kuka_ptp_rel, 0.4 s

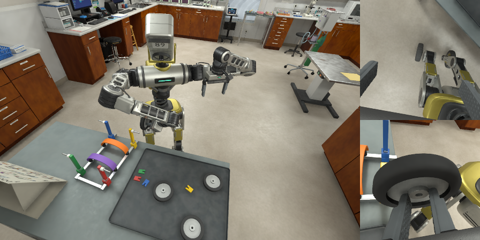R joints 106 13 -119 101 -41 106 10, 255 -121 230, -66 -50 -56, -75 51 42, 25. L joints 117 65 -73 128 -53 113 -107, 267 241 388, 0 0 -100, 0 -100 0, 110. Torso joints 478. Base. Camera 963 -157 883, -71 22 -67, 25 97 5

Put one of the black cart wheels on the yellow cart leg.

R: PTP_REL {A1 -5.07, A2 1.18, A3 -3.49, A4 -3.81, A5 -6.74, A6 -1.05, A7 -4.51}
R: GRIP(0.0)
L: PTP_REL {A1 0.02, A2 0.08, A3 0.02, A4 0.06, A5 0.04, A6 0.00, A7 0.00}
